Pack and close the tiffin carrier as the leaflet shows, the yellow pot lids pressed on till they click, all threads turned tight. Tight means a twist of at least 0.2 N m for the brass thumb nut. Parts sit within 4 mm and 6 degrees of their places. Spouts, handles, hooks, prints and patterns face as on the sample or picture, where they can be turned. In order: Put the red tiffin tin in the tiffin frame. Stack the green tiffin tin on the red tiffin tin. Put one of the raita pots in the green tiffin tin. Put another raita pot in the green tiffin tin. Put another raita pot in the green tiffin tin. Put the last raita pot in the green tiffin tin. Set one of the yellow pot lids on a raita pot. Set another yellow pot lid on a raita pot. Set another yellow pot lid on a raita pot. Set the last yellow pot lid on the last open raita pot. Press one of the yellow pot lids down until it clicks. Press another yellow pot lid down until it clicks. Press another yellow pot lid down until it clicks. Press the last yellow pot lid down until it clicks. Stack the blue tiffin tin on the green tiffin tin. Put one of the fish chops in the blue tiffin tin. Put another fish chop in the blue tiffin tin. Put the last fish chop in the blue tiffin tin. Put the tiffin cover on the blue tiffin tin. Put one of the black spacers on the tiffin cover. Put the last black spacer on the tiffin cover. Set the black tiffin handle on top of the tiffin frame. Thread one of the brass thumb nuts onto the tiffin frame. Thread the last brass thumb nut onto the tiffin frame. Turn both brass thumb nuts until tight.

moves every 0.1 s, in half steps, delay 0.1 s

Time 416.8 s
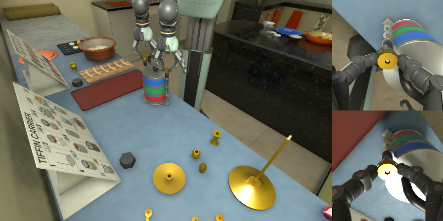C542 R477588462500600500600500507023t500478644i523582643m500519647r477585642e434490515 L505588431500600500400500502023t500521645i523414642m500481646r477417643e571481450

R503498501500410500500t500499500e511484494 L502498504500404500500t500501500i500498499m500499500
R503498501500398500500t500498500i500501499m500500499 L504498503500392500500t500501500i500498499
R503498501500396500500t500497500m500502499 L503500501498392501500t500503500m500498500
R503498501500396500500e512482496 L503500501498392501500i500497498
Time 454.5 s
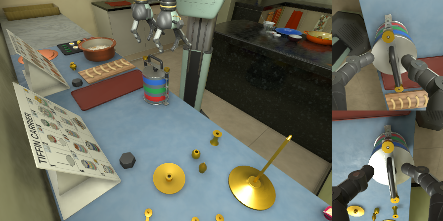C542 R478566462500600500578500563035t500473645i523599632m500526647r477603629e438472521 L505566432500600500410500457036t500528645i523402633m500474647r477397629e575473452

hold
L503500501
hold
Li500496496
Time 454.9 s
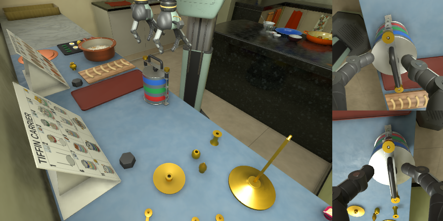C542 R478566462500600500578500563035t500473645i523599632m500526647r477603629e438472521 L505566431500600500410500457036t500528645i523402633m500474647r477397629e575473452

hold
hold
hold
Li500494494
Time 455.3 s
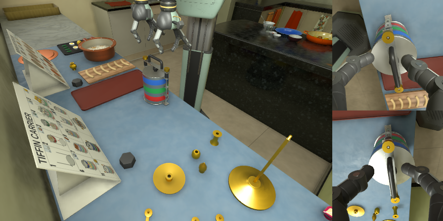C542 R478566462500600500578500563035t500473645i523599632m500526647r477603629e438472521 L505566431500600500410500457036t500528645i523402633m500474647r477397629e575473452

hold
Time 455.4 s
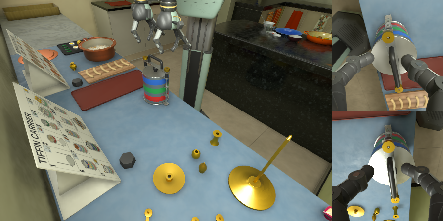C542 R478566462500600500578500563035t500473645i523599632m500526647r477603629e438472521 L505566431500600500410500457036t500528645i523402633m500474647r477397629e575473452

hold
Li500496496
hold
hold
hold
hold
Li500496496
hold
hold
hold
Li500496496
hold
hold
hold
Li500496496
hold
hold
hold
Li500496496
hold
hold
hold
hold
Li500496496
hold
hold
hold
hold
Li500496497
hold
hold
Li500496496
hold
Li500496497
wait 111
done
